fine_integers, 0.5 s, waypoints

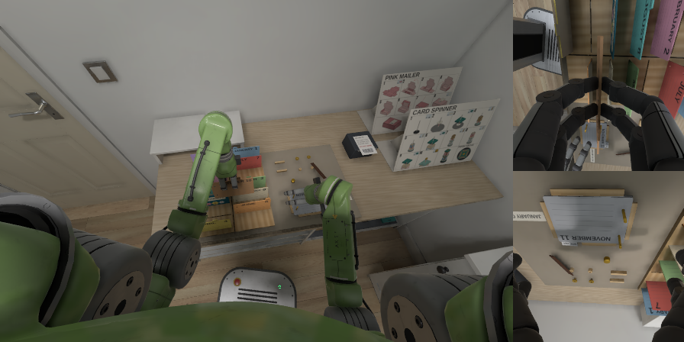R 447 -166 136, 41 5 -91, -26 96 -6, 126, tips 18 -91 135, 18 91 135, -18 91 136, -18 -91 135. L 416 132 228, -8 -4 -100, 97 24 -9, 0, tips 18 7 145, 18 -6 146, -18 -5 146, -18 7 146. Base. Camera 97 7 854, 51 5 -86, 10 -99 0
44678,-16589,13633,-3830,26932,-105,12610,1842,-9075,13541,1842,9077,13517,-1842,9050,13570,-1842,-9072,13549,41558,13182,22844,-19067,-24406,1232,0,1840,653,14538,1842,-554,14575,-1842,-547,14564,-1842,654,14562,0,0,0

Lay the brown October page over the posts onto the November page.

44878,-11077,19300,-3381,22519,-161,12610,1842,-9067,13546,1842,9083,13509,-1842,9124,13601,-1842,-9078,13548,48581,-132,23151,-18419,-22525,5955,51,1840,-1390,13375,1842,2494,12609,-1842,2407,12612,-1842,-2392,12615,14,21,2
